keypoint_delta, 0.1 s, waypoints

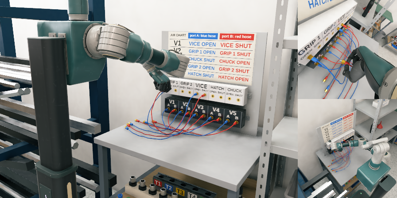R 75 358 1489, 1 97 25, 84 13 -53, 1, tips 18 35 106, 19 56 107, 6 45 63, -10 44 56, -22 42 51. Base. Camera 562, 0 26 97, 100 0 0

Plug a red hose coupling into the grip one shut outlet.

R531517530506501498497500502t501512494i502489494m500500500r500500500l501500501 B500500499
